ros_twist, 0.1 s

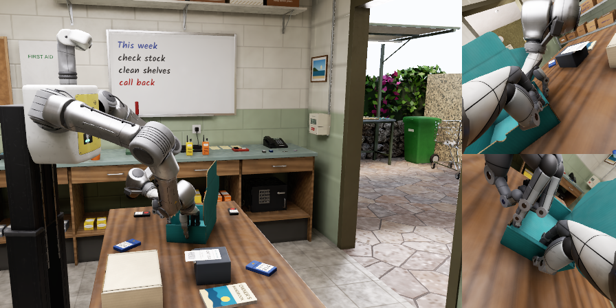R 487 6 36, 0 0 -100, 15 99 0, 4, tips 18 43 131, 25 63 135, 7 64 135, -12 65 130. L 410 27 85, 30 -21 -93, -89 28 -35, 0, tips 22 -47 87, 19 -51 134, 6 -47 80, -11 -43 72. Base. Camera 689 -1428 619, -2 98 -17, 100 2 0

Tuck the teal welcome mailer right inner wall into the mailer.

right_twist: {linear: {x: 0.000, y: 0.000, z: 0.000}, angular: {x: 0.00, y: 0.00, z: 0.00}}
right_gripper: {position: 0.000}
right_thumb: {thumb_x: 0.025, thumb_y: -0.080, thumb_z: 0.040}
right_index: {index_x: 0.012, index_y: 0.064, index_z: 0.031}
right_middle: {middle_x: 0.003, middle_y: 0.029, middle_z: 0.015}
right_ring: {ring_x: -0.001, ring_y: 0.021, ring_z: 0.012}
left_twist: {linear: {x: 0.001, y: 0.003, z: 0.062}, angular: {x: 0.00, y: 0.00, z: 0.00}}
left_gripper: {position: 0.000}
left_thumb: {thumb_x: 0.000, thumb_y: 0.000, thumb_z: 0.000}
left_index: {index_x: 0.000, index_y: 0.000, index_z: 0.000}
left_middle: {middle_x: 0.000, middle_y: 0.000, middle_z: 0.000}
left_ring: {ring_x: 0.000, ring_y: 0.000, ring_z: 0.000}
cmd_vel: {linear: {x: 0.000, y: 0.000}, angular: {z: 0.00}}
